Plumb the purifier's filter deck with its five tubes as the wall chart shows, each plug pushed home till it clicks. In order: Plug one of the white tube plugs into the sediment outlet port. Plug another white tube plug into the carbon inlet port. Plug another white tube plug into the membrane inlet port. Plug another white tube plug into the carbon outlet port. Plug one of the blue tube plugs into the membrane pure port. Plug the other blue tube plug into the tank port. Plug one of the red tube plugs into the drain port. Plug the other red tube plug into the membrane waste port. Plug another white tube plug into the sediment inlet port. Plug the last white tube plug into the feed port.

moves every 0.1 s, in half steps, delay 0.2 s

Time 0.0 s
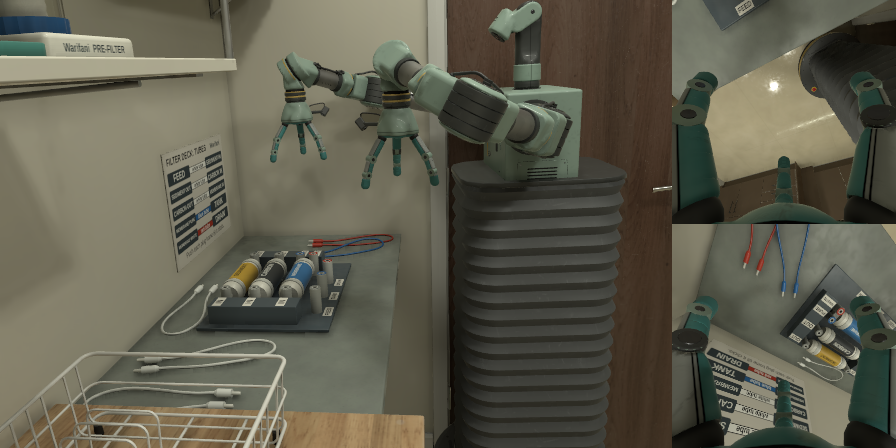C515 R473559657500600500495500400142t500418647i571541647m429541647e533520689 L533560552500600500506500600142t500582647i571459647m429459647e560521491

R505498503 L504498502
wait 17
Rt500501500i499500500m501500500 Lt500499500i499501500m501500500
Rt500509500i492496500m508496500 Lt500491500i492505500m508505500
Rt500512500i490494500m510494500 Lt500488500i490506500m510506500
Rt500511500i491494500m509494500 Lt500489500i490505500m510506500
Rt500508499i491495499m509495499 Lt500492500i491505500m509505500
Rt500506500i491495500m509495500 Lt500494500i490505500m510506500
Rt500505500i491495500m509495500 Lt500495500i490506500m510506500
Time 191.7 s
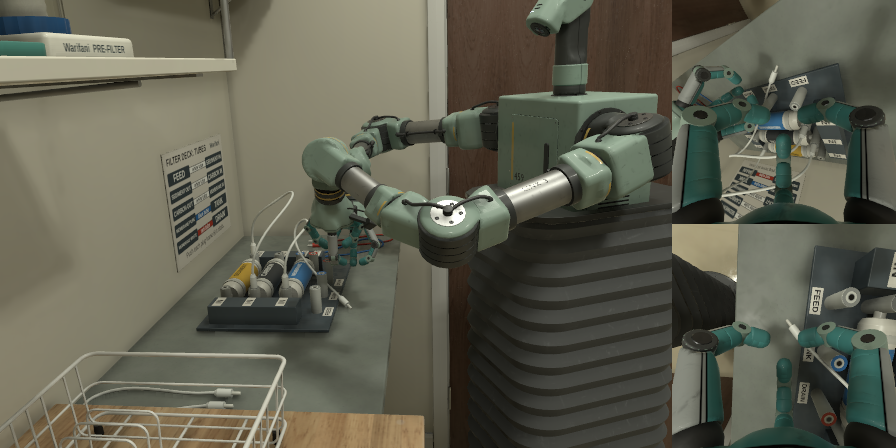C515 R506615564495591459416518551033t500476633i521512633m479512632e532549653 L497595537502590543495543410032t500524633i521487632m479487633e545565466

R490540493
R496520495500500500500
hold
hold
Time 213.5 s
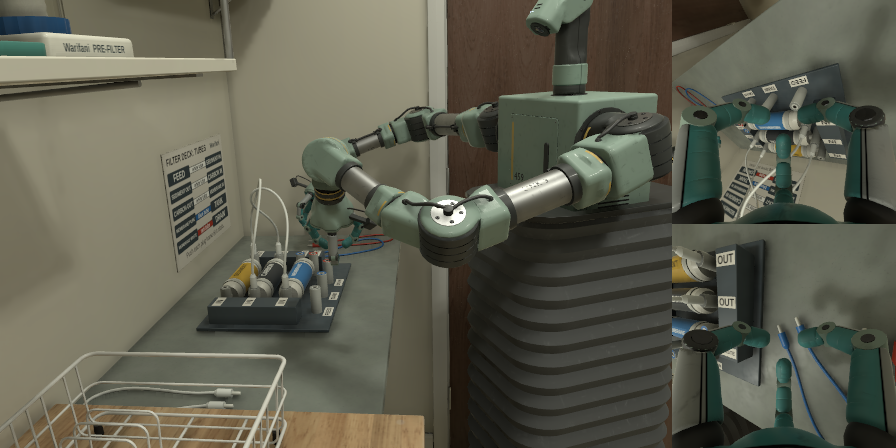C515 R473616660459582460552557564033t500475633i521512632m479512632e566545678 L497595537502590543495543410032t500524633i521487632m479487633e545565466

R498558499497508496500e466516483
R499538497e476510485
R501518498e482506491
hold
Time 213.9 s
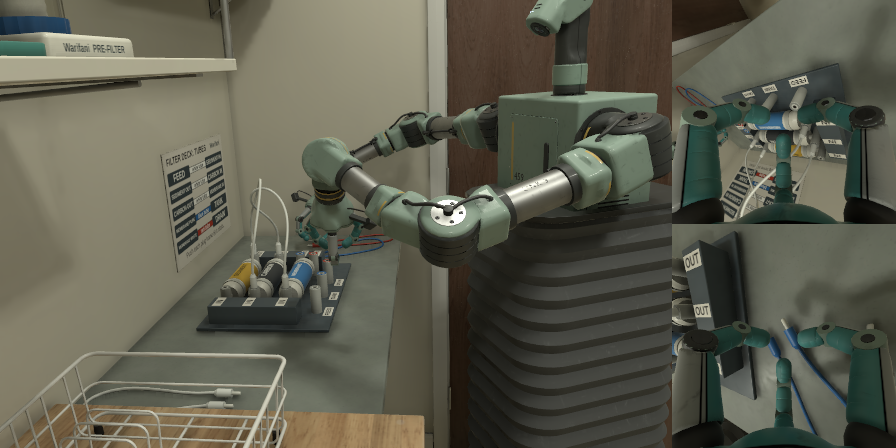C515 R473627660460582460560557557033t500475633i521512632m479512632e562548676 L497595537502590543495543410032t500524633i521487632m479487633e545565466

hold
hold
hold
R502512487499496502500t500502499i499500499m501499499
R501528476500494504500t500506497i494497497m506497497
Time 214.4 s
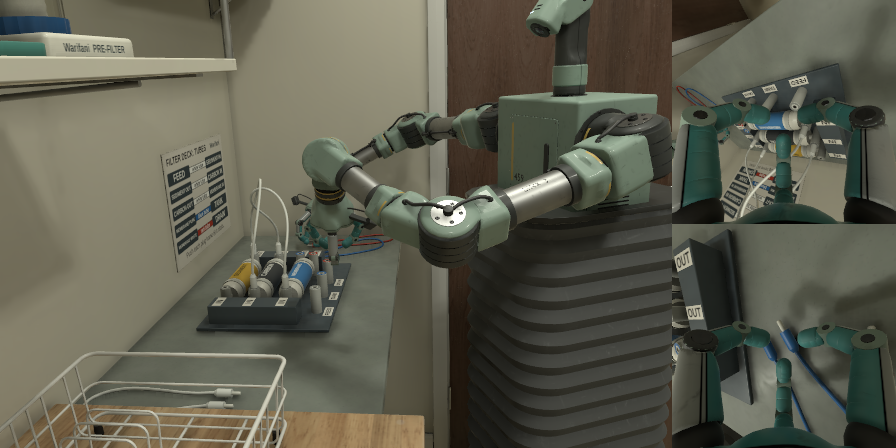C515 R473628660459582460560557556033t500475633i521512632m479512632e561548676 L497594537502590543495543410032t500524633i521487632m479487633e545565466

R502540474t500502500i499499500m501499500
R503540481501496503500t500504499i495497498m505497498
R504530488t500500502i500500502m500500502
R503518495t500501499i497498499m503498499
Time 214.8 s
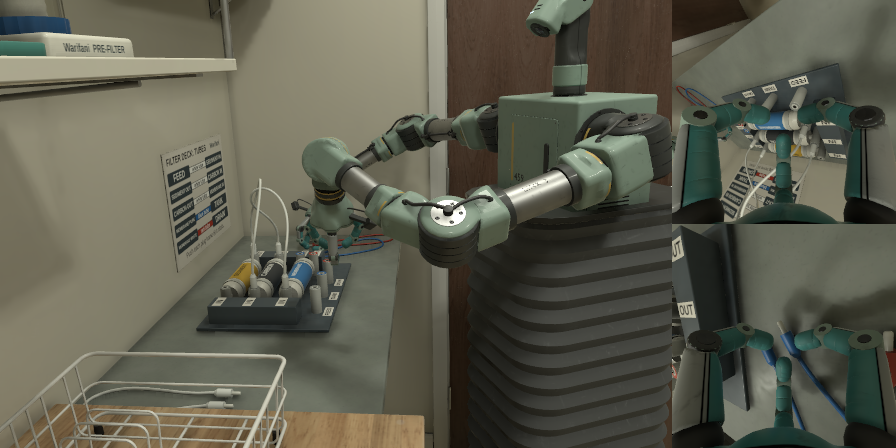C515 R472633658459582459557558558026t500479632i519510631m482510631e559550675 L497595537502590543495543410032t500524633i521487632m479487633e545565466

Rt500499500i501501501m499501501
Rt500499500i501501501m499501501
hold
Rt500502501i499500502m501500502
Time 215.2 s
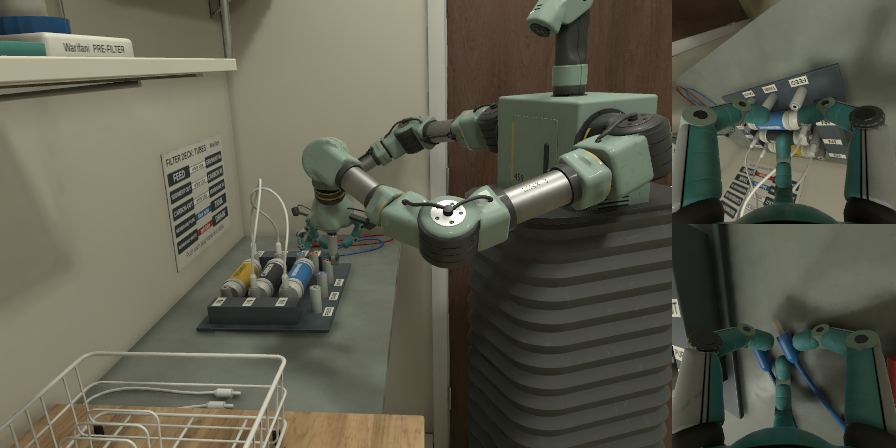C515 R472636657459581459557558558023t500480632i517509631m483509631e558552674 L497594537502590543495543410032t500524633i521487632m479487633e545565466

Rt500502499i497499499m503499499
R502500496t500506497i492496496m508497496
Rt500509495i487493492m513494492
Rt500508496i489494493
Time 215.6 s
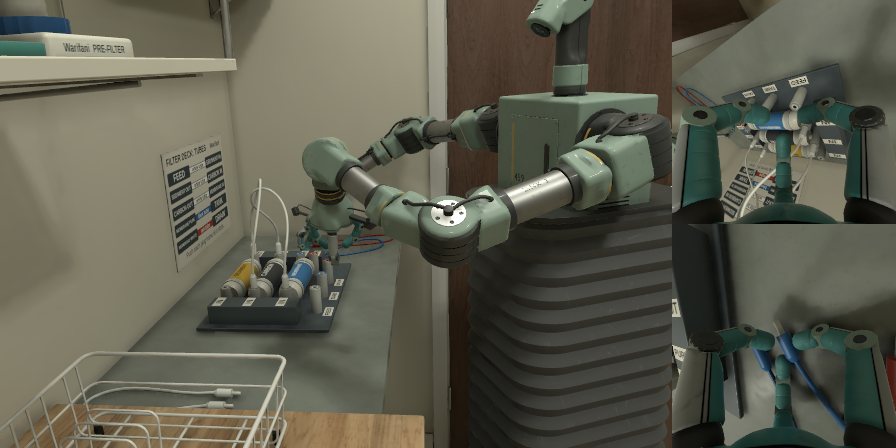C515 R473636657459582459557558558021t500481632i516509632m484508632e558552674 L497595537502590543495543410032t500524633i521487632m479487633e545565466

Rt500496504i502503502m497503503
R504498497t500494505i503503502m497505503
Rt500492506i503504502m496505503
Rt500502500i496499499m504500499
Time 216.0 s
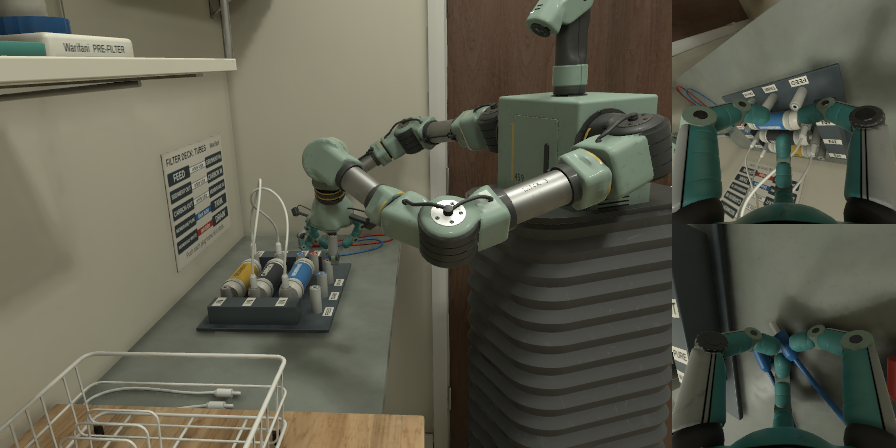C515 R472636657459582459557558558015t500485630i514507632m486506631e558552674 L497594537502590543495543410032t500524633i521487632m479487633e545565466

Rt500505497i494497497m506498497
Rt500506497i493497497m507497497
Rt500504498
Ri493497496m506498497
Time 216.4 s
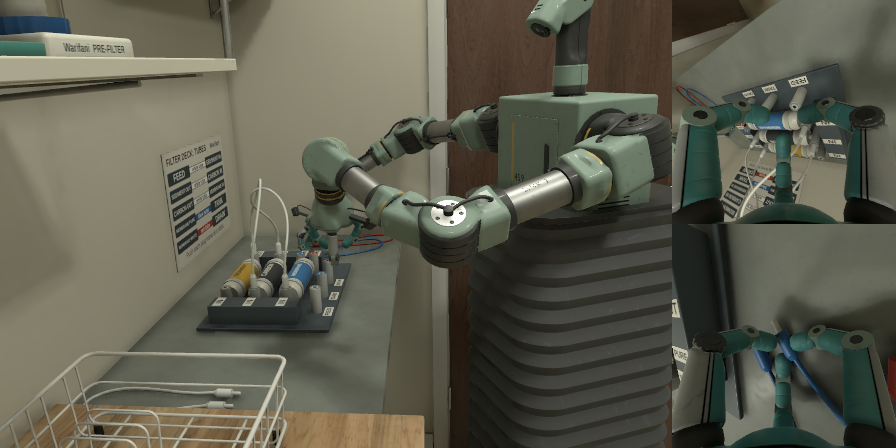C515 R472636657459582459557558558016t500484632i514507632m486507631e558552674 L497595537502590543495543410032t500524633i521487632m479487633e545565466

Ri492497495
Rm506499497
Ri491496494m507498496
R504498497
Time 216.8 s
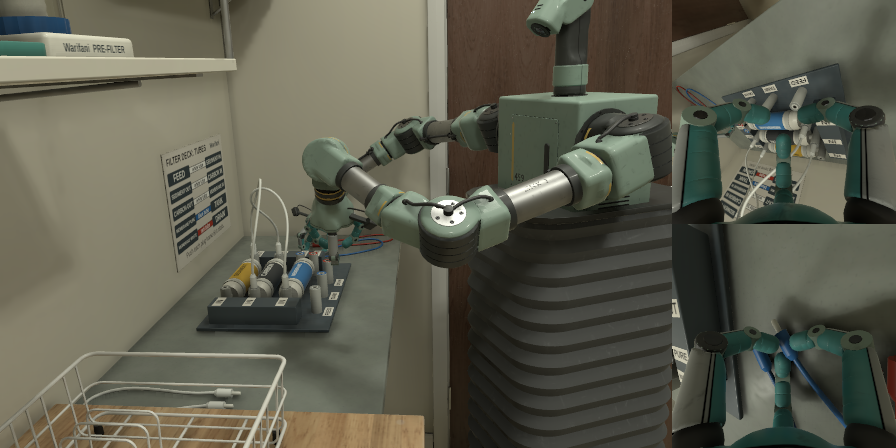C515 R472636657459581459557558558014t500486630i514507632m487506631e558552674 L497594537502590543495543410032t500524633i521487632m479487633e545565466

Rt500503499i490495493m509498495
R504494497i489495492
R504490497t500504499i488495491m510498494
R504482497i487494490m511497493
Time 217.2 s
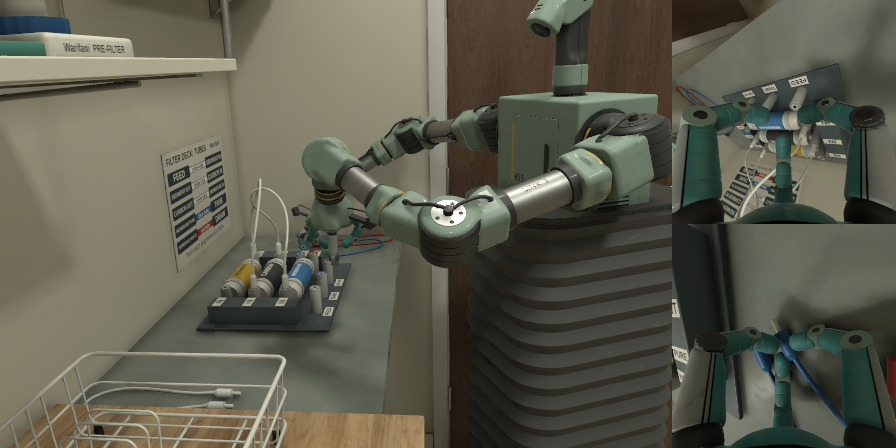C515 R472636657459581459557558558013t500486630i514507632m487505631e558552674 L497595537502590543495543410032t500524633i521487632m479487633e545565466

R504476497i486494490m512497493
R503468499t500503499i485494489m512497492
R503466499m513497492
R503470499
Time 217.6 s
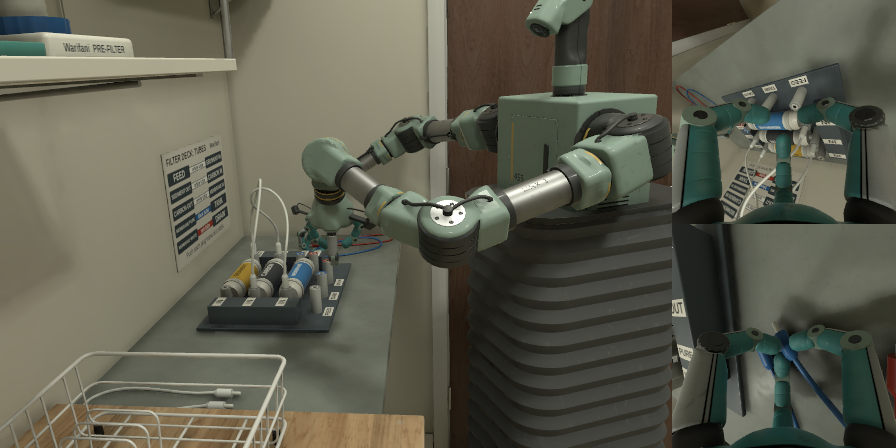C515 R472634657459582459557558558012t500488630i514507632m487505631e558551674 L497595537502590543495543410032t500524633i521487632m479487633e545565466

R502478496i485494488
Rm514498491
hold
Rt500502500i484494488
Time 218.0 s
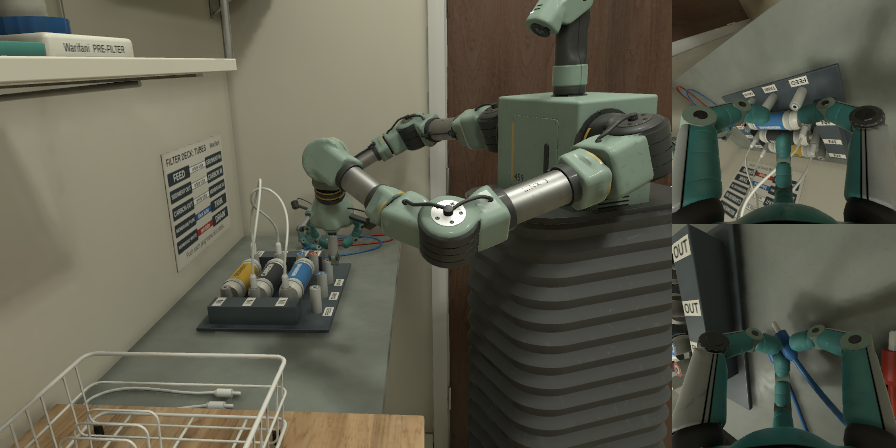C515 R472631657459582459557558558012t500488630i514507632m487505631e560549675 L497595537502590543495543410032t500524633i521487632m479487633e545565466

hold
hold
Rm514499491
hold
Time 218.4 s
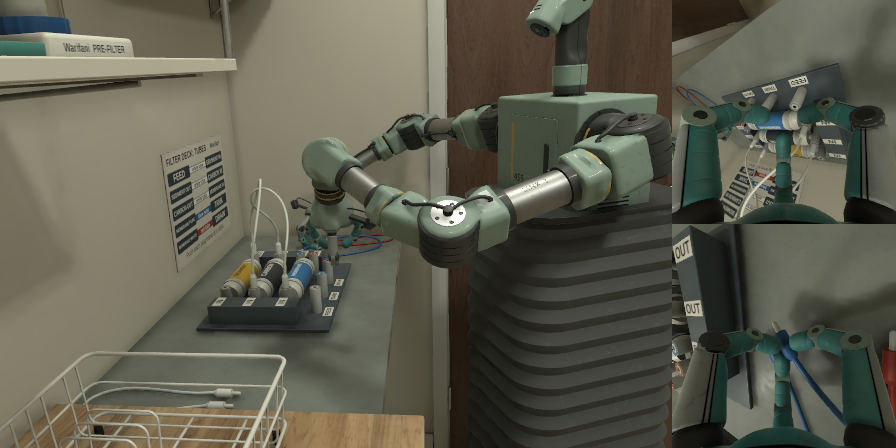C515 R472630657459581459557558558012t500488630i514507632m487505631e560549675 L497595537502590543495543410032t500524633i521487632m479487633e545565466

Rm515499491
R507488486
R515476465t500501501
R525458438502498501500
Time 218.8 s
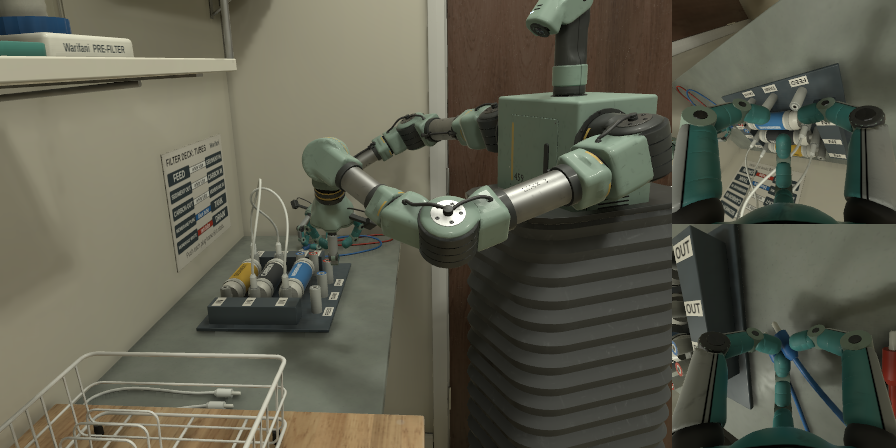C515 R472630657459581459557558558012t500488630i514507632m487505631e560549675 L497595537502590543495543410032t500524633i521487632m479487633e545565466

R533444418503494504500m515499490
R536434408507486508500
R537430406515476514500i484495487
R534430412520470522500
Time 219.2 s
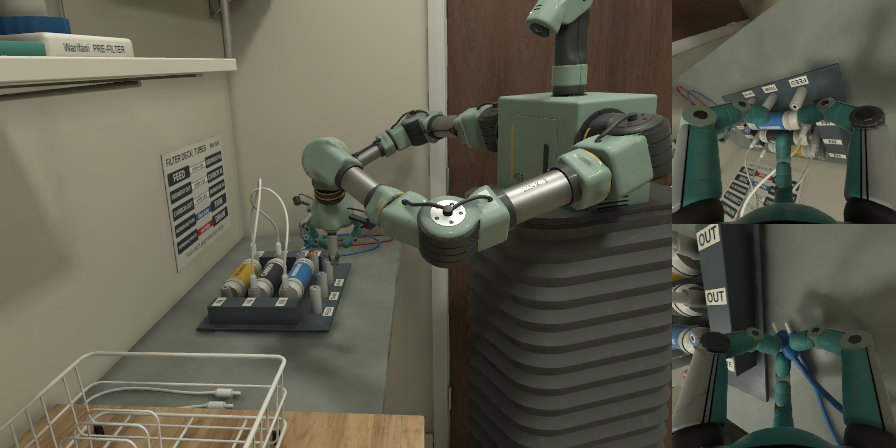C515 R476625648459582459556558560012t500488631i514507632m488506631e563547677 L497595537502590543495543410032t500524633i521487632m479487633e545565466

R530436419524464523500t500500501
R526440428526462524500
R521444432526462524500i483495487
R520450438527462523500i483495486
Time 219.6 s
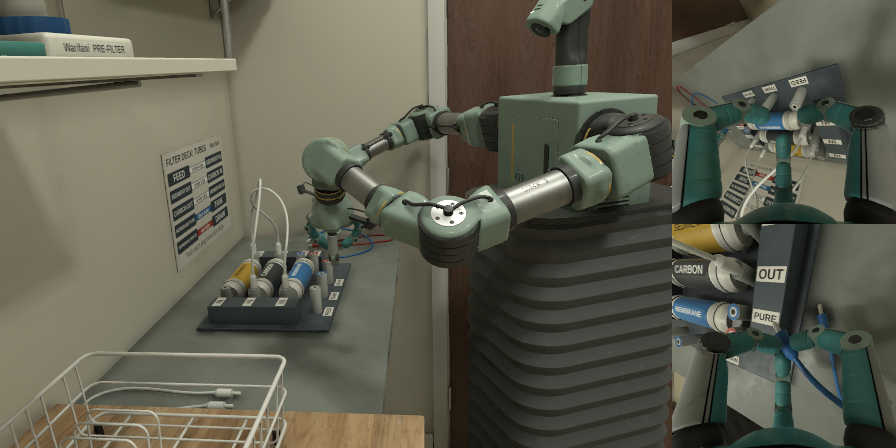C515 R480615635457582461539555573012t500488631i514507632m488506631e569544680 L497595537502590543495543410032t500524633i521487632m479487633e545565466

R518452442527462523500
R517456446527462523500
R516458447527462523500m515499490
R514462451528462523500
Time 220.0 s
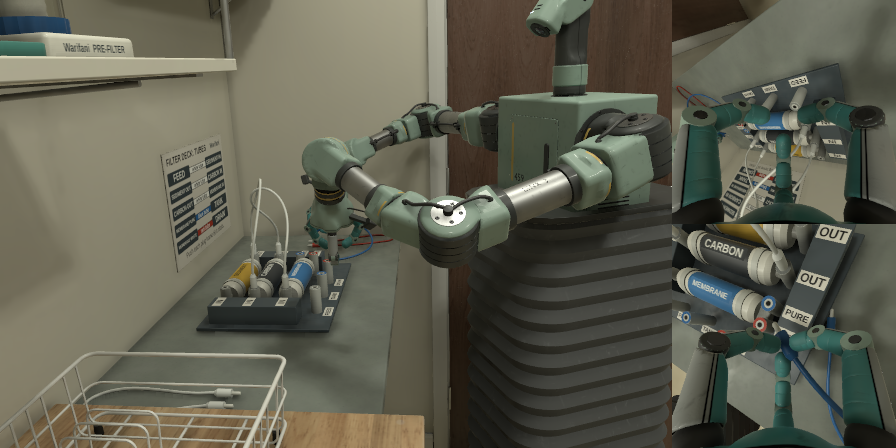C515 R483608625455582464516547587012t500487631i514507632m487506631e570543680 L497595537502590543495543410032t500524633i521487632m479487633e545565466

R512464454529462522500
R511466456529462522500t500500501
R510468458529462522500
R509470460530462520500m515500490
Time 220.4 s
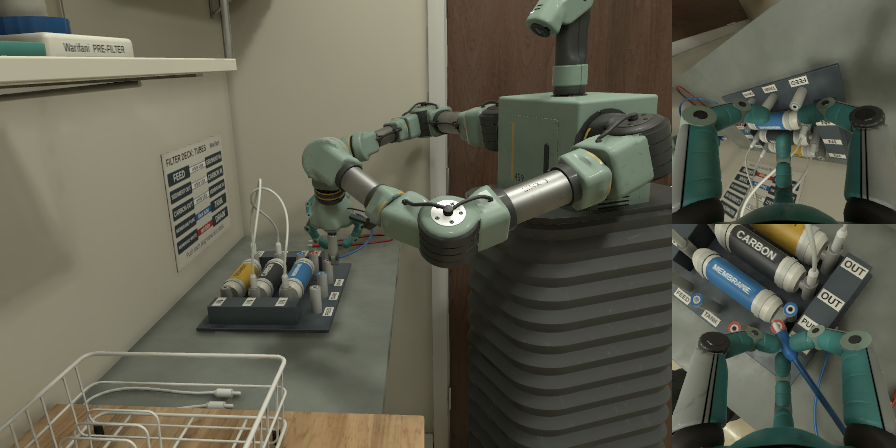C515 R484602618452581467493534594012t500487631i514507632m487506631e569543680 L497595537502590543495543410032t500524633i521487632m479487633e545565466

R508472462530462520500
R507474465530462520500
R506476467530462520500
R505478469530462520500
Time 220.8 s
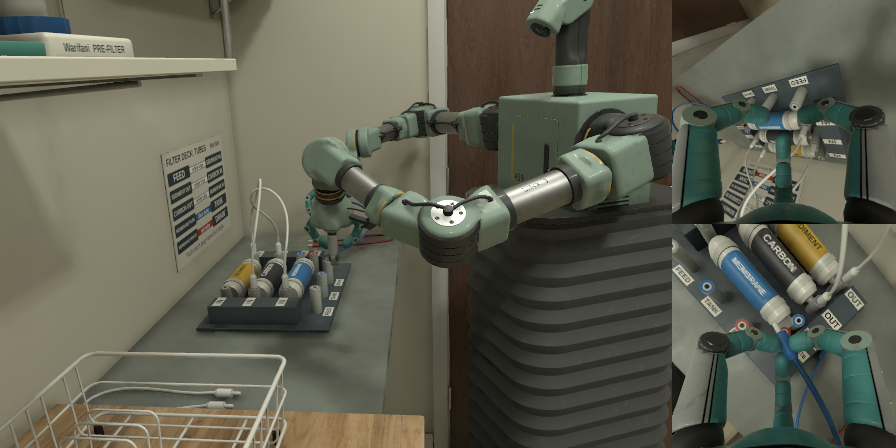C515 R485598612450581470470516594012t500487632i514507631m487506631e566542679 L497595537502590543495543410032t500524633i521487632m479487633e545565466

R505480469531462518500
R504482471533462519500
R503482472534462517500
R502484474534462517500
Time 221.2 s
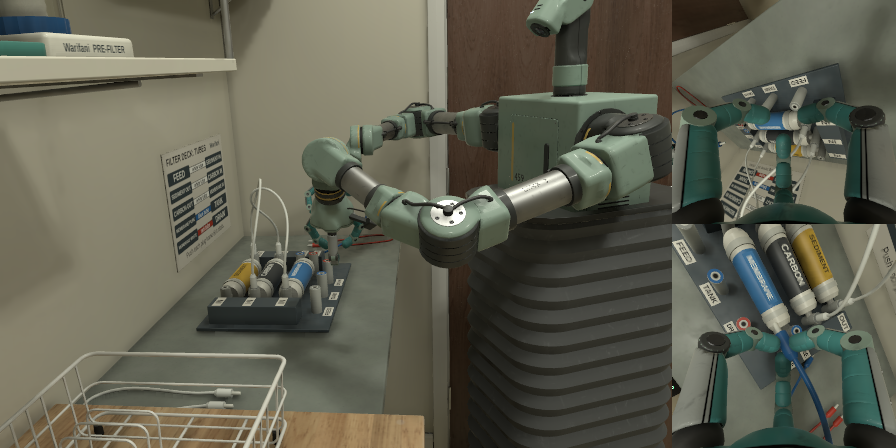C515 R485595608447580473451497587012t500487632i514507631m487506631e563543677 L497595537502590543495543410032t500524633i521487632m479487633e545565466

R501486476532462516500e473494486
R501488480532462516500
R500490482534462517500
R500492482534464517500
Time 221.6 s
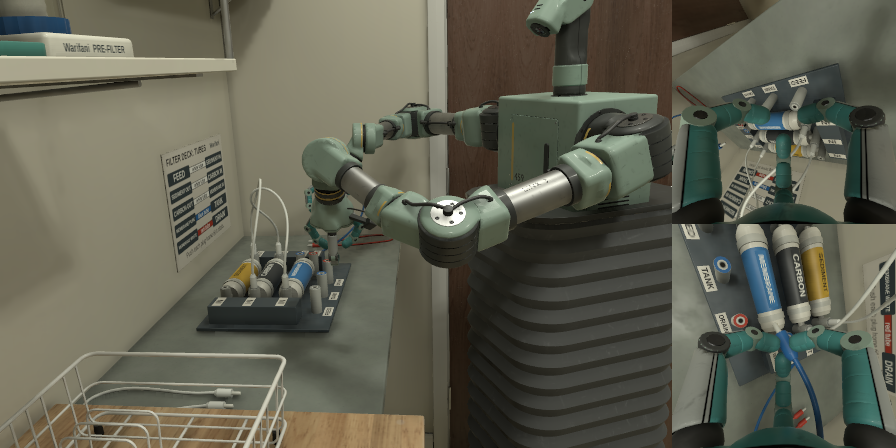C515 R485593604445580476435478573012t500487632i514507631m487506631e559543676 L497595537502590543495543410032t500524633i521487632m479487633e545565466

R497494483534464517500
R497496485533464515500m515499490
R495498488535464515500
R495500493536464514500i483496488
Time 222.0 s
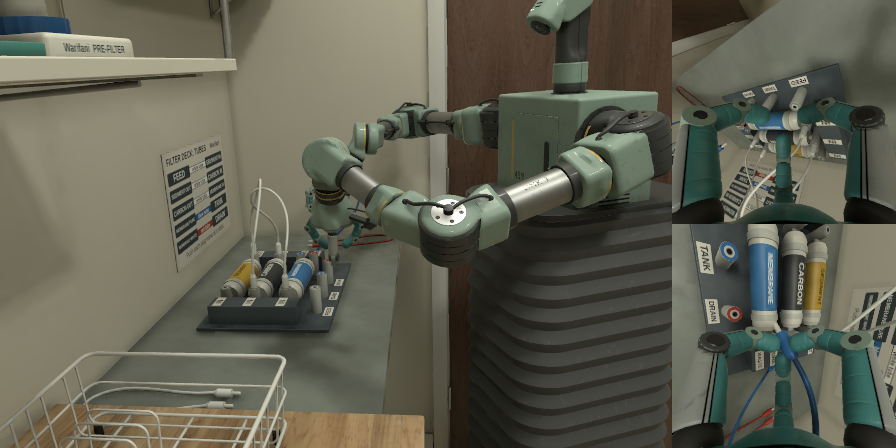C515 R484592602442579479425460553012t500487632i514507631m487506631e556542674 L497595537502590543495543410032t500524633i521487632m479487633e545565466

R494500495536464514500
R492502498536464514500
R491504500536464514500
R489508503536464514500
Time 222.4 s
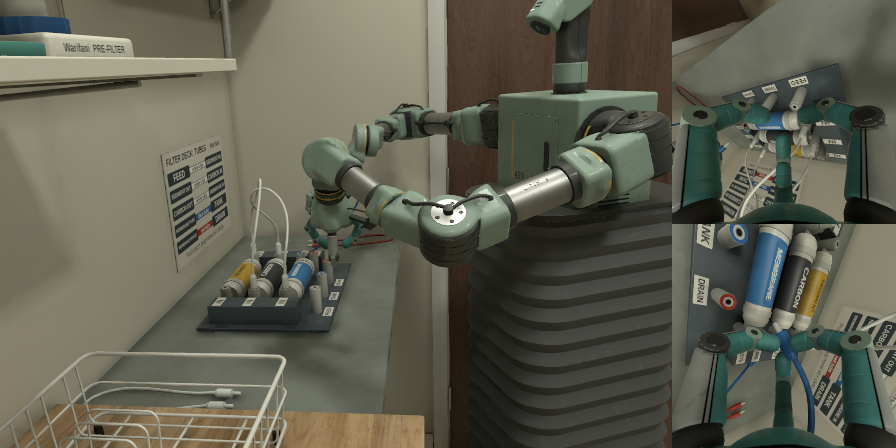C515 R483593601440578482421446529012t500487632i513507631m487506631e553543672 L497595537502590543495543410032t500524633i521487632m479487633e545565466

R487512507537464512500t500509494i486493492m513493492
R486516511537464512500
R483518516537464512500t500508494
R480524521537464510500t500506496i485493490m515494490e495500497 Le496498503
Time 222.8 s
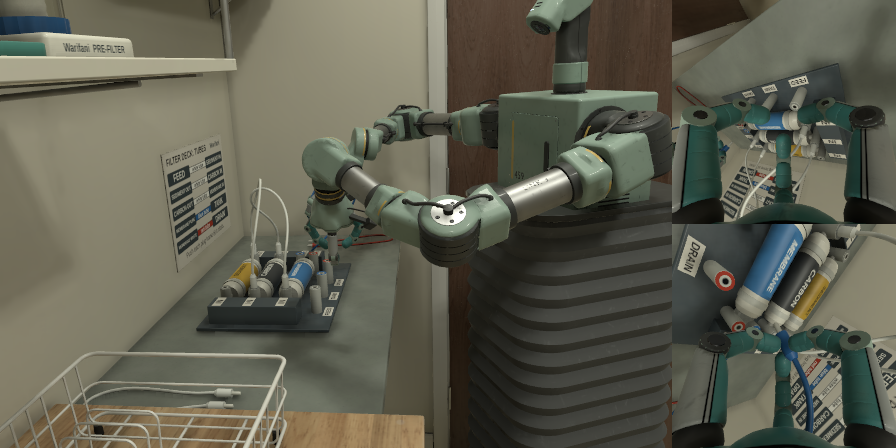C515 R481594602438577486422438502010t500489631i513506632m487505632e552543671 L497595537502590543495543410032t500524633i521487632m479487633e545565466

R477528527537464510500
R474534534533468510500
R471542539528474507500m516497490
R472546542520482506500t500504499i487492491
